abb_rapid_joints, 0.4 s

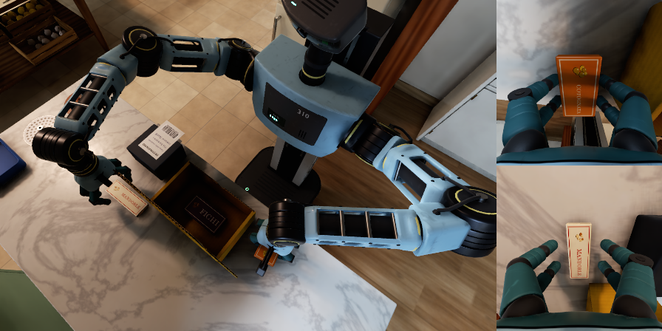R joints 117 34 -115 64 -66 92 23, 579 -264 958, 0 0 -100, -100 -4 0, 59, tips 19 -38 131, 19 38 131, -19 38 131, -19 -38 131. L joints 136 43 -123 111 -59 81 -24, 424 166 949, 0 0 -100, 16 -99 0, 49, tips 19 32 131, 19 -34 131, -19 -33 131, -19 32 131. Torso joints 570. Base. Camera 553 165 1616, -35 -25 -90, -62 78 3
T_ROB_R: MoveAbsJ [117.3,34.1,-115.3,63.8,-66.2,91.9,22.6], vmax, fine, tool0;
T_ROB_R: g_MoveTo 59.2;
T_ROB_R: Set_thumb [18.6,-37.7,130.8];
T_ROB_R: Set_index [18.6,37.7,131.3];
T_ROB_R: Set_middle [-18.6,37.7,131.2];
T_ROB_R: Set_ring [-18.6,-37.8,131.2];
T_ROB_L: MoveAbsJ [136.1,42.8,-122.7,111.1,-59.2,80.9,-24.4], vmax, fine, tool0;
T_ROB_L: g_MoveTo 49.4;
T_ROB_L: Set_thumb [18.6,32.0,130.8];
T_ROB_L: Set_index [18.6,-33.6,131.2];
T_ROB_L: Set_middle [-18.6,-33.2,131.0];
T_ROB_L: Set_ring [-18.6,32.4,131.1];
Set_torso [569.5];
Set_base [0.0,0.0,0.0];

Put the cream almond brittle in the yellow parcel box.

T_ROB_R: MoveAbsJ [114.1,35.8,-116.3,67.4,-67.8,87.0,24.0], vmax, fine, tool0;
T_ROB_R: g_MoveTo 59.6;
T_ROB_R: Set_index [18.6,38.6,131.3];
T_ROB_R: Set_middle [-18.6,37.7,131.0];
T_ROB_R: Set_ring [-18.6,-38.6,131.3];
T_ROB_L: MoveAbsJ [146.3,34.0,-118.8,98.8,-44.9,91.0,-1.3], vmax, fine, tool0;
T_ROB_L: g_MoveTo 34.6;
T_ROB_L: Set_thumb [18.6,19.2,128.7];
T_ROB_L: Set_index [18.6,-12.2,126.4];
T_ROB_L: Set_middle [-18.6,-12.8,126.0];
T_ROB_L: Set_ring [-18.6,11.7,126.4];
Set_base [-0.1,0.1,0.0];
